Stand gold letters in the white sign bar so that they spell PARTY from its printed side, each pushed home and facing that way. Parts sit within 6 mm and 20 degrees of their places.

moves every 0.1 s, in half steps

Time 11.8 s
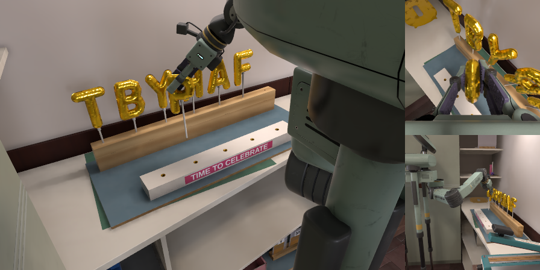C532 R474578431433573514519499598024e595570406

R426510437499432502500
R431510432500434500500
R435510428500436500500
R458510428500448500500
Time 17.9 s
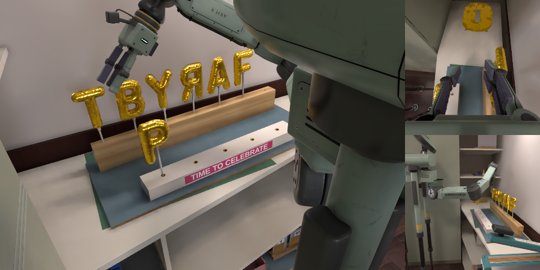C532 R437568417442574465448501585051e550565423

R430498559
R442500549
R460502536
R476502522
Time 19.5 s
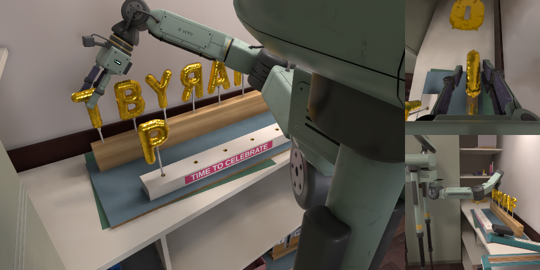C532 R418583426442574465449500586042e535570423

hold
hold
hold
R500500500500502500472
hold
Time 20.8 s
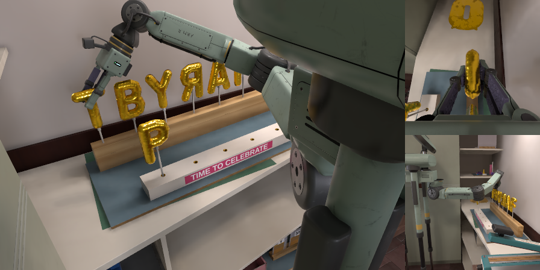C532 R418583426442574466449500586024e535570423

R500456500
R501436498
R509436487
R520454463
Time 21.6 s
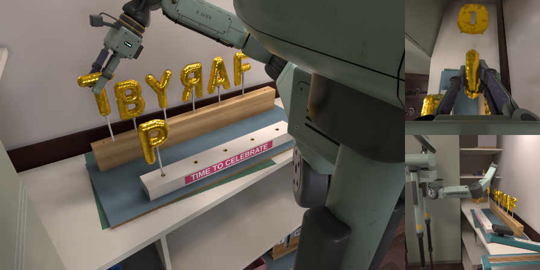C532 R432569416441574467450499587024e548565423

R613516525
R608516538
R610516544
R611516546
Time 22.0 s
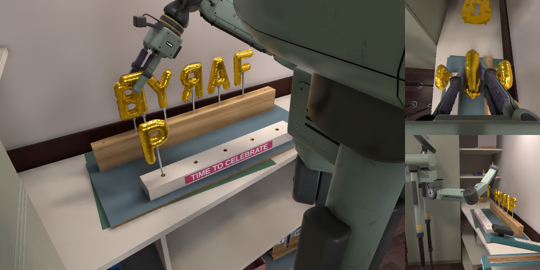C532 R455572423441574466450499586024e566572420

R612516549
R610516548
R607516546
R609516545
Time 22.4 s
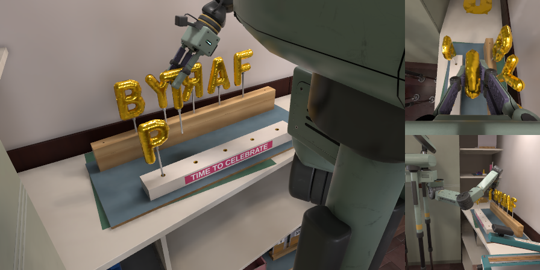C532 R477575433441574466449500586024e580577415

R609516545
R611516546
R611516546
R611516542e551484465
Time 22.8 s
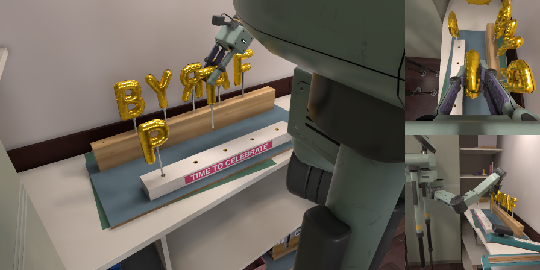C532 R500578443441574466449500586024e590581409

R607516527e559468458
R604514502e563472449
R586512476e561484445
R563512453e562480439
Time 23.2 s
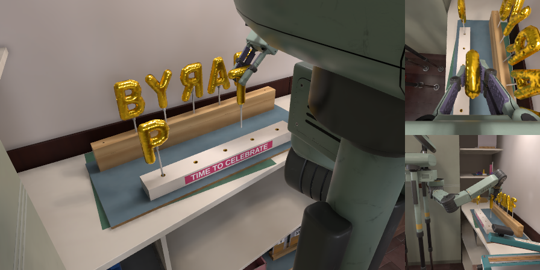C532 R521581445441574466449500586024e603576399

R536514451e548492452
R520514465
R509512482
R503508495
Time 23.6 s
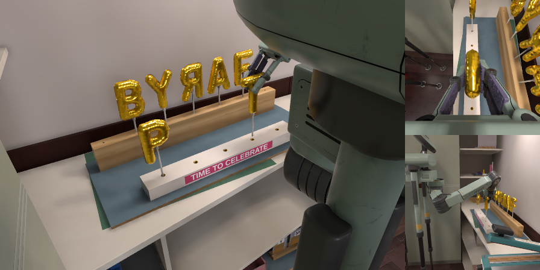C532 R526584437442574466449500586024e610576391

hold
hold
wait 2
R500504500
R500508500
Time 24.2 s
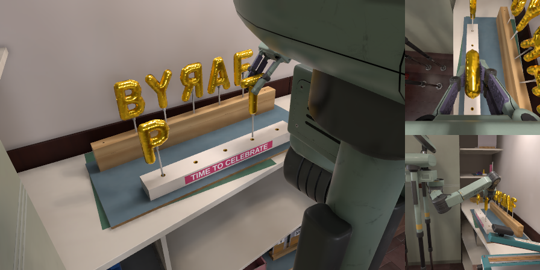C532 R526585437442574466449500586024e610576391

R500510500
R502510501
R502512501
R500512500
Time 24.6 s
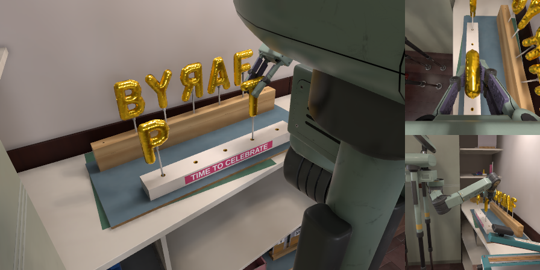C532 R526587437442574466449500586024e610578391

R500512500
R500514500
R500514500
R500512500
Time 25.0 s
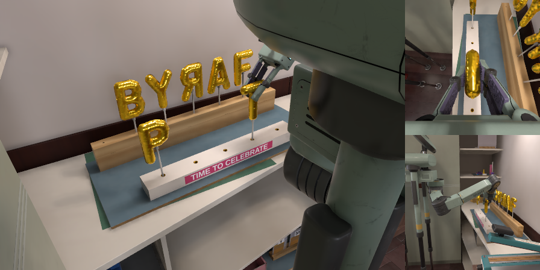C532 R526590437442574466449500586024e611580391

R500512500
R500512500
R500512500
R500512500
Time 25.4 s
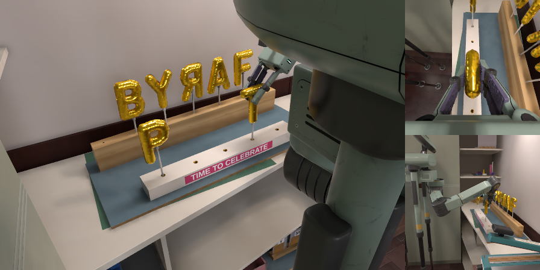C532 R526592437442574466449500586024e611581390

R500512500
R500512500
R500512500
R500514500
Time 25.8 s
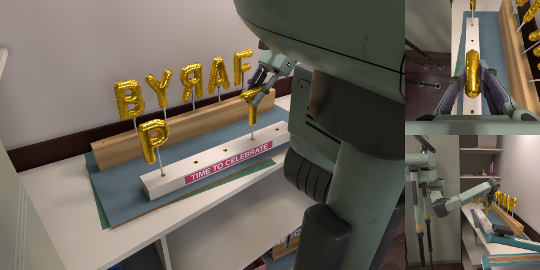C532 R526594437442574466449500586024e611582390

R499518502
R499520502
R499502502
hold
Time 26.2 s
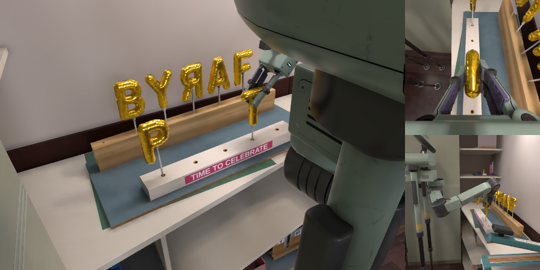C532 R526594437441573466449500586024e611583390

hold
hold
hold
hold
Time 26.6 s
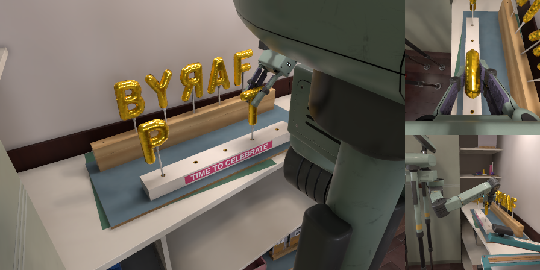C532 R526594437442574466449500586024e611582390

R500502500500500500513
hold
hold
hold
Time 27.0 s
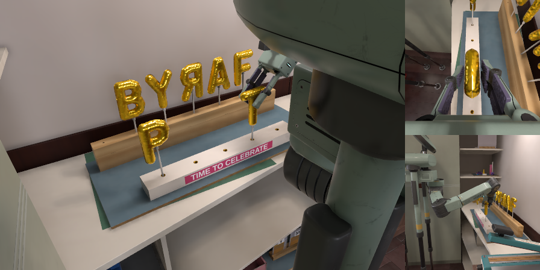C532 R526594437442574466449500586037e611583390

hold
hold
R500494500
R500482500
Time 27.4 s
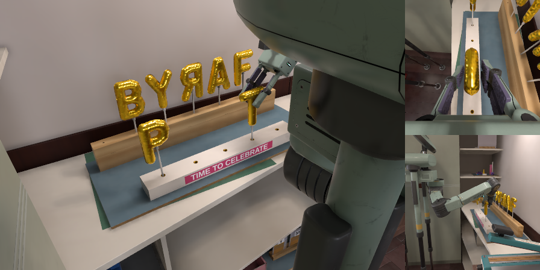C532 R526593437442574466449500586037e611582390

R500462500500500500507
R500438500
R496422509501500498510
R489416526
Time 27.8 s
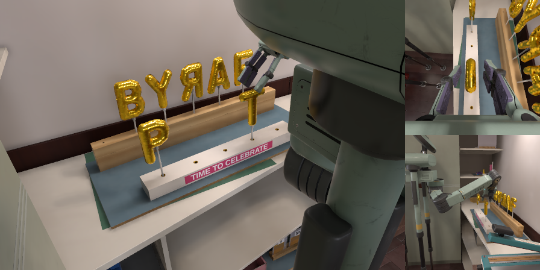C532 R526580438442574466449500586048e609575392

R478428549
R469446572
R464464587
R459476596e421456561
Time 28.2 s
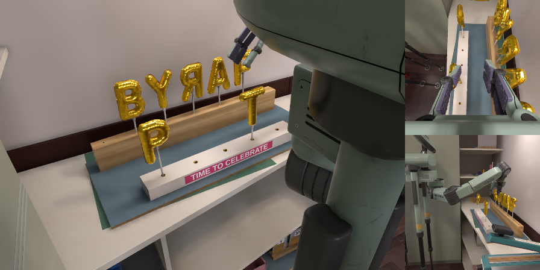C532 R519569454442574465449500586048e597565403

R459488596500500500503
R460494594
R463498589
R471502573503502499500
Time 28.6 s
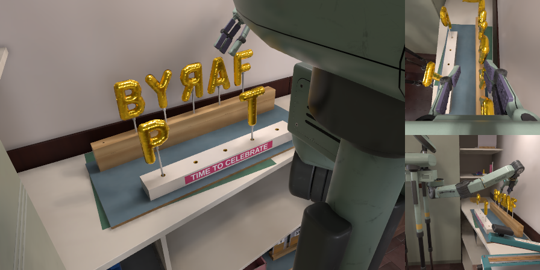C532 R511567472442574465448501586051e577558414

R478502554
R486502538
R492502521
hold
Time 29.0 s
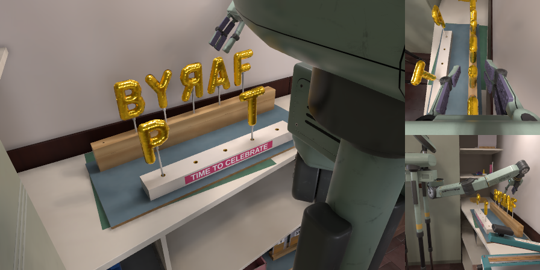C532 R508567478442574465449500586051e566554418

hold
hold
R496512500500500500497
R493528496
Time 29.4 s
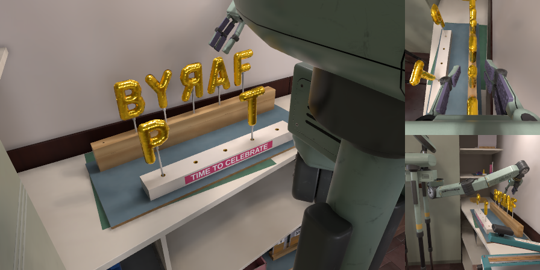C532 R507569478442574466449500586049e566555418

R487546494500500500494
R485558490500500500494
R482556491
R486548493
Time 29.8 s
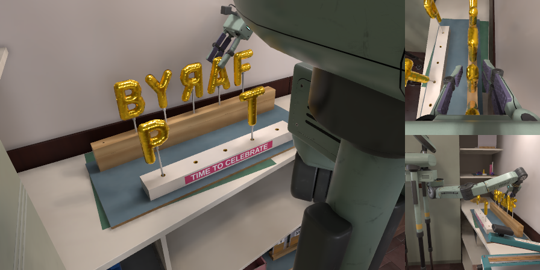C532 R504580476442574466449500586042e571562418

R491532496
R495520497
hold
hold
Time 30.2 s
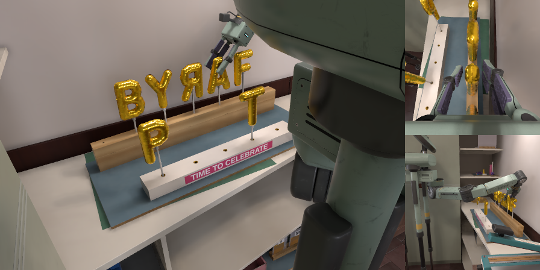C532 R503583476443574466449500586042e572565418

R500500500500500500472
hold
hold
hold
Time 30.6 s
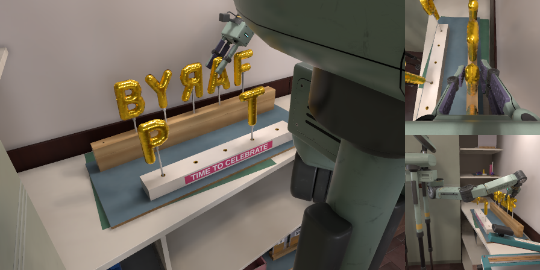C532 R503583476443574466449500586027e572565418

hold
hold
hold
hold
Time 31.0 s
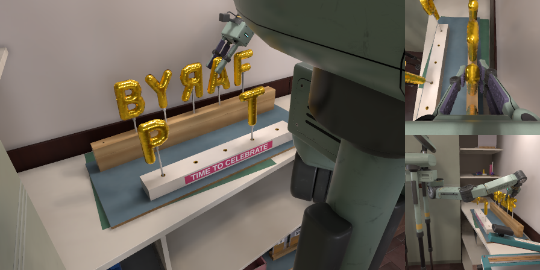C532 R503583476443574466449500586024e572565418

R500498500
R500488500
R500472500
R500450500
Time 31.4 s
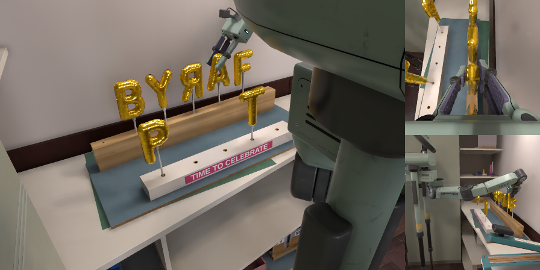C532 R503579476442574466449500586024e572564418

R502436496
R509442482
R516458463
R520484438
